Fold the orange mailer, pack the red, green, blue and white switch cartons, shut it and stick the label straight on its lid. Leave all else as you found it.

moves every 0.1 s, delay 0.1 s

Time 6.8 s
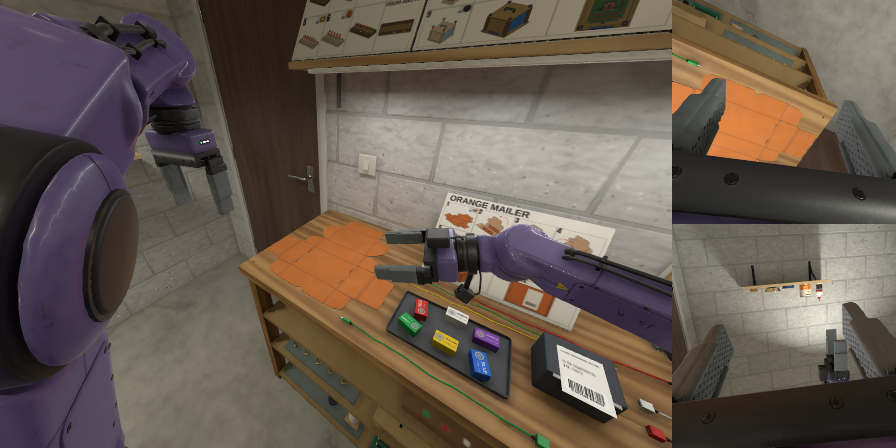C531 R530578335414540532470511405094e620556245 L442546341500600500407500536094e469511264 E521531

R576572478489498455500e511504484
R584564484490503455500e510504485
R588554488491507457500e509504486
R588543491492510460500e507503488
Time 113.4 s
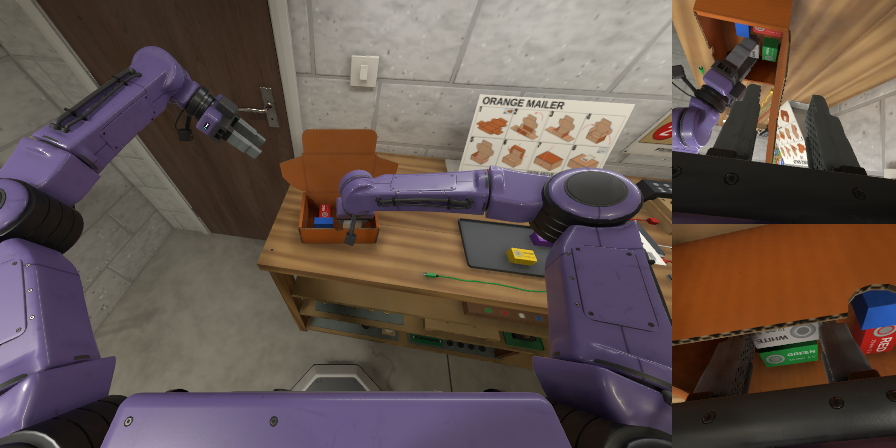C552 R515632357500591540400500499055e589558303 L454582374567574500499500600040e401555292 E500552

R500496500500500500513 L503503500
R500479500 L504504500
R500459501e505483494 L504504500
R500444500e505477492 L504504500
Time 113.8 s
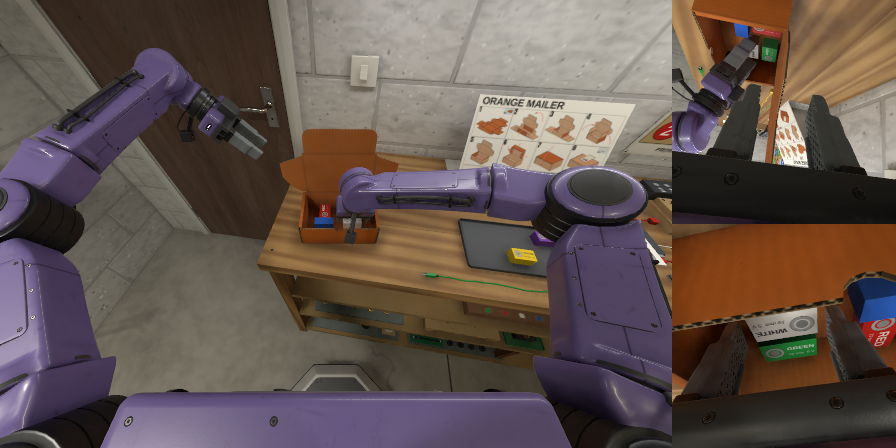C552 R515627357500591540400500499068e589555302 L455583374567574500499500600040e401555292 E500552

R503438500500498500500e507476490 L504504499
R516443499500488500500e525485484 L504504500
R532451498500477500500 L504504500
R546459496500467501500 L505504500
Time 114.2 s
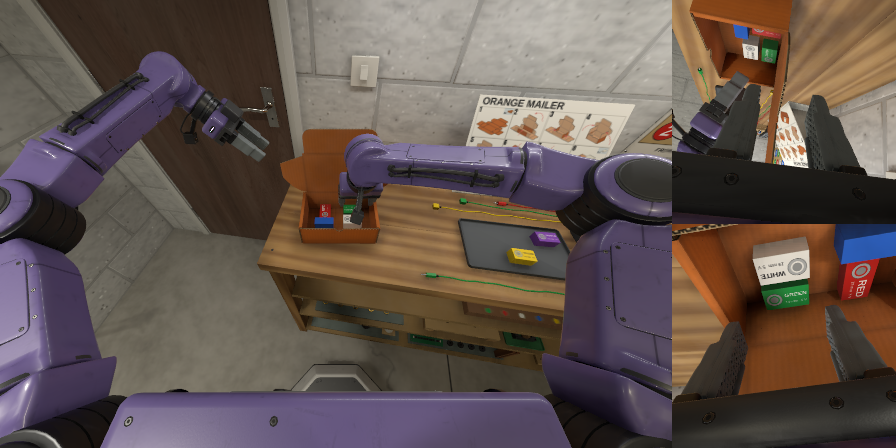C552 R519608357496591540401500489068e596550297 L457584374567574500499500600040e401556293 E500552

R555463496500462501500 L506504500
R558465495500460501500e556519462 L505504500
R557465496500458500500 L503504500
R552465502500455500500 L502504500
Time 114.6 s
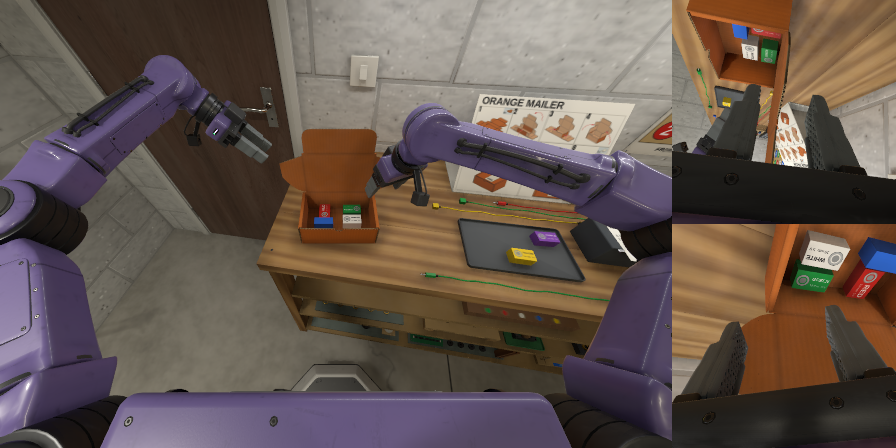C552 R536596356478591535415499448068e614555286 L458586374567574500499500600040e401556293 E500552

R545465511500450500500 L503504501
R536466523500445501500e493507510 L504505501
R525469534501441501472e473504528 L504505501
R506485544501445502500e452503544 L503505501
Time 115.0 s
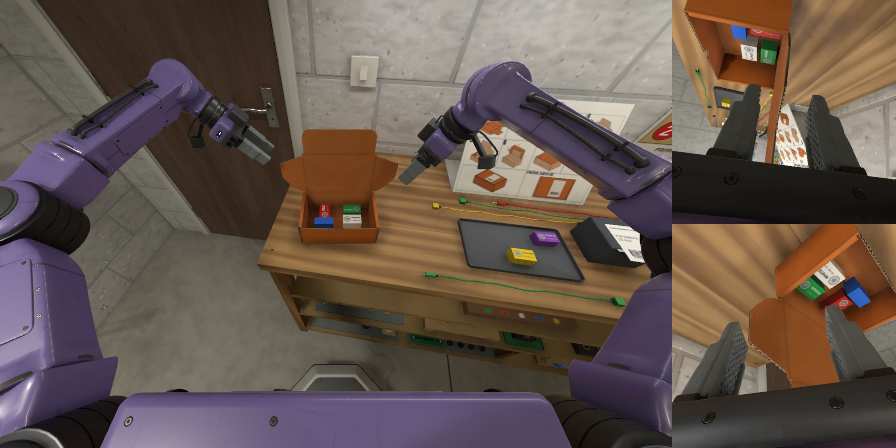C552 R549585362462591516458499409057e615557286 L459587374567574501499500600040e401557293 E500552

R490501548501453501500e436503550 L503504501
R484509536501469501500
R488508520
R495504507501494500500
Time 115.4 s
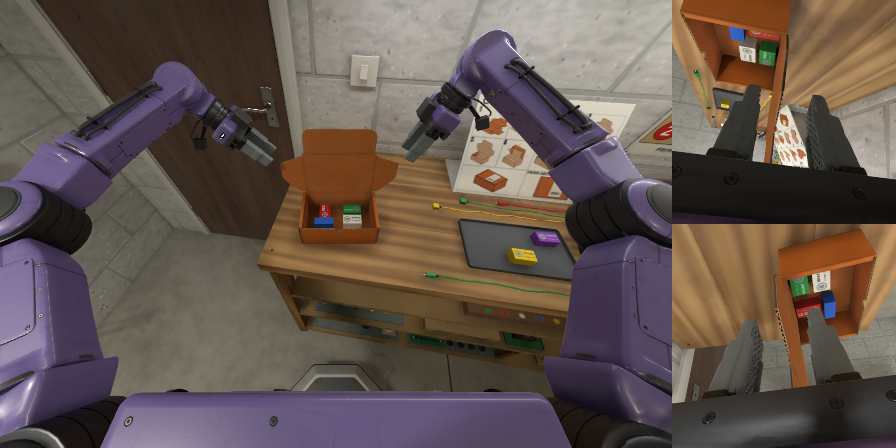C552 R547585374457590499500499400040e599558298 L460588374567574500499500600040e402557293 E500552

hold
hold
hold
L499501500
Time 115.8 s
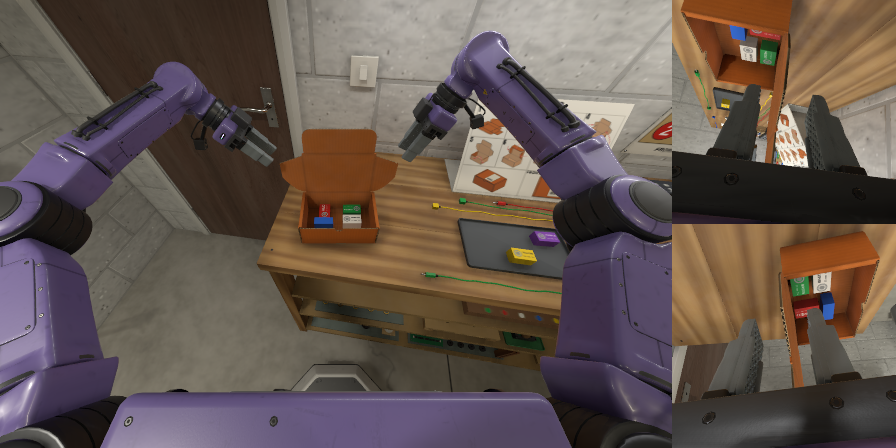C552 R546585374457591499501500400040e597558299 L460588374567574500499500600040e401557293 E500552

hold
hold
hold
hold
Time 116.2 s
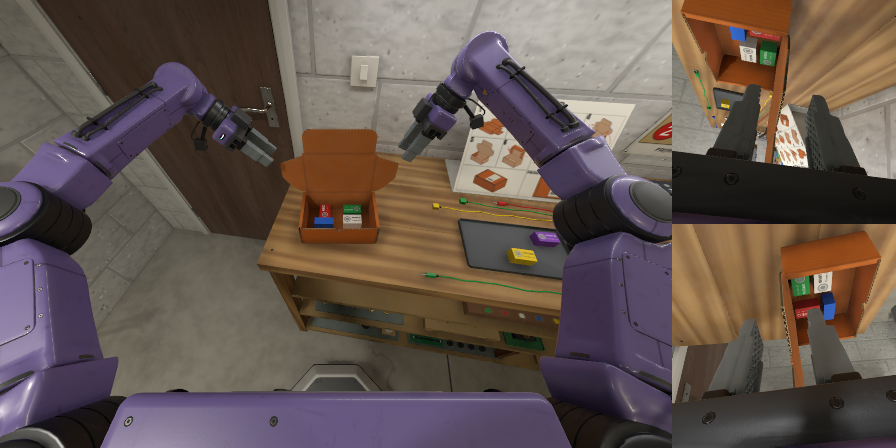C552 R546585374458591499501500400040e597558299 L460588374567574500499500600040e401557293 E500552

hold
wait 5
R495512500 L508510500
R489524500 L517520500
R484534500 L525528500
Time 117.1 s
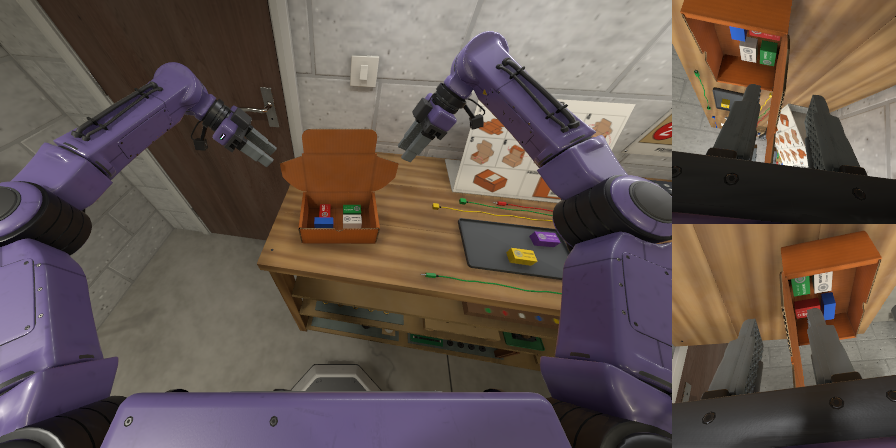C552 R546587375458591499501500400040e598559299 L461589374567574500499500600040e402558294 E500552

R484536500 L526529501
R488526500 L519521501
L510512500
hold
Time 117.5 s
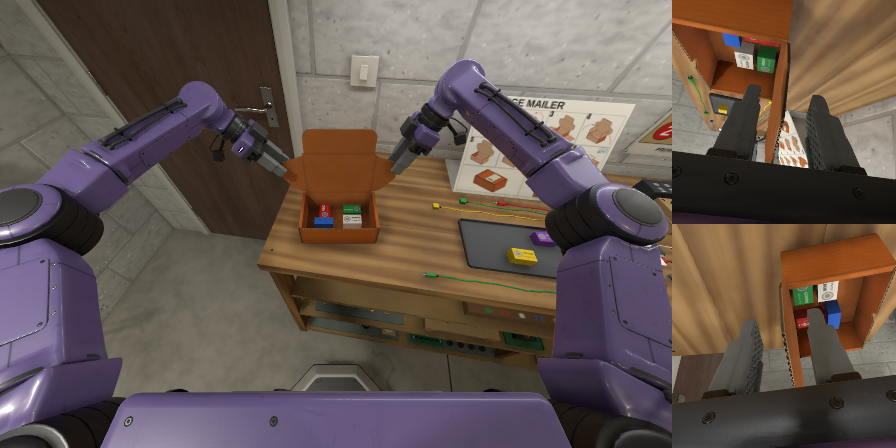C552 R541597374458591499501500400040e598563299 L468598374567574500499500600040e403560295 E500552

R499501499
hold
R500501500500500500460 L500500500500500500460
hold
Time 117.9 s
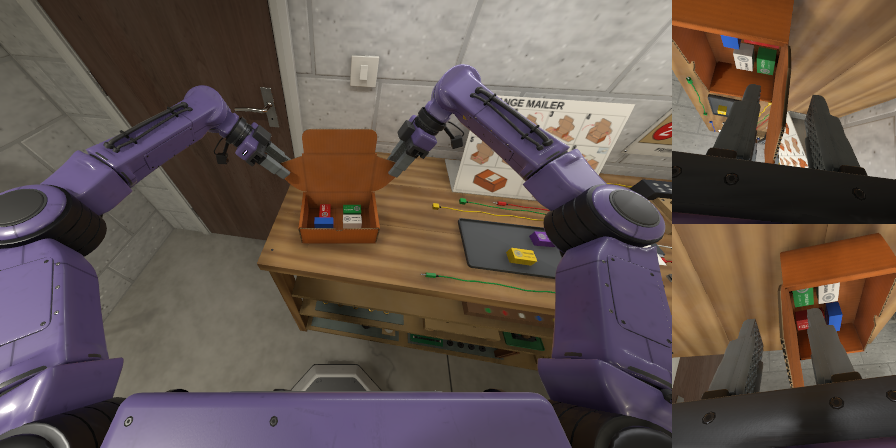C552 R540598374458591499501500400040e598563300 L469598374567574500499500600036e403560295 E500552

hold
hold
hold
hold
R499499494500514500500e515501492 L501500495500487500500
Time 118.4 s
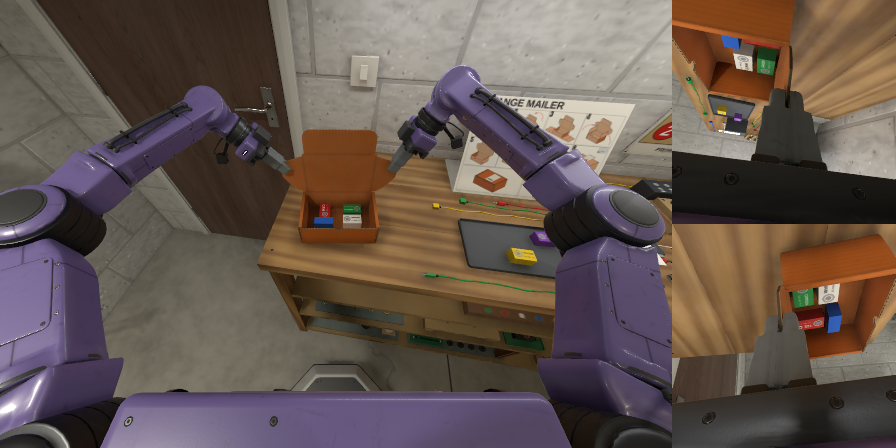C552 R540598374458591499501500400002e598563299 L469598374567574500499500600002e403560295 E500552

R498499489500527500500e527499484 L502500490500474500500
R497499484500537500500e533496479 L503500486500463500500
R495499482500540500500e530492478 L505500484500460500500e467482466
R492499483500542500500e523489480 L507500485500459500500e477476470
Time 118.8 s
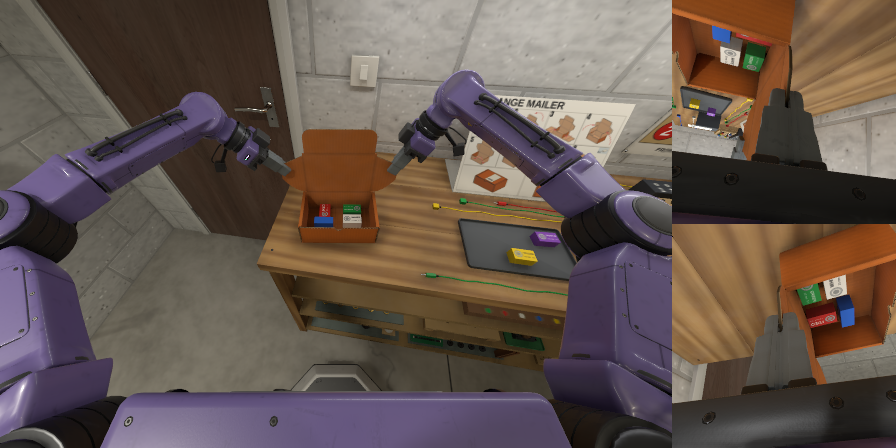C552 R540598371459591511473500404002e607562294 L469599372564574519471500596002e392556286 E500552

R491500485500542500500e516486484 L509500486500459500500e489469476
R489500485500542500500e508484490 L510500486499459500500e502460483
R488500486499541500500e501481495 L512500487499459500500e515453489
R486500488499541500500e493479500 L514500489499459500500e529448496
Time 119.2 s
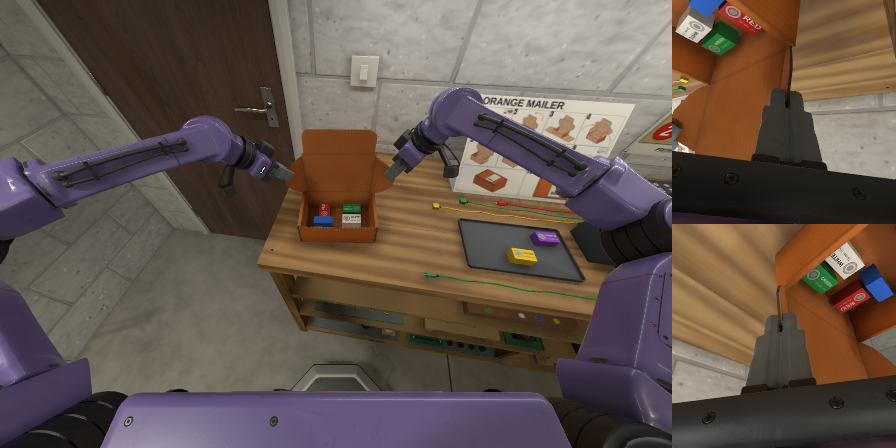C552 R537598366469590529431500428002e611557289 L472598367548574547430500571002e391544279 E500552

R485500491499541500500e486477504 L514500491500459500500e541447501
R483500493499541500500e479475508 L515500493500459500500e551451505
R482500494499541500500e472473511 L515500495500459500500
R482500496500541500500e466474513 L516500497500459500500
